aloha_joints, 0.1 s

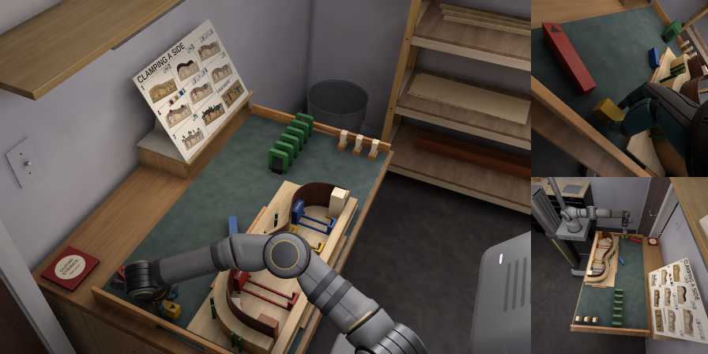R joints 24 70 59 67 -78 86 127, 584 0 51, 1 21 -98, 0 -98 -21, 10, tips 13 24 104, 13 55 105, 5 38 53. Torso joints 590. Base. Camera 90 465 1105, 31 -65 -69, -90 -44 1
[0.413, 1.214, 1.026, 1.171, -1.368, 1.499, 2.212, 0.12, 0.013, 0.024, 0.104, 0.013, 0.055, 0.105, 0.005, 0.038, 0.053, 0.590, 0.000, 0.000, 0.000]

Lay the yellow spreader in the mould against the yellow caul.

[0.413, 1.198, 1.032, 1.165, -1.357, 1.514, 2.200, 0.00, 0.015, 0.044, 0.097, 0.016, 0.034, 0.097, 0.005, 0.038, 0.053, 0.590, 0.000, 0.000, 0.000]
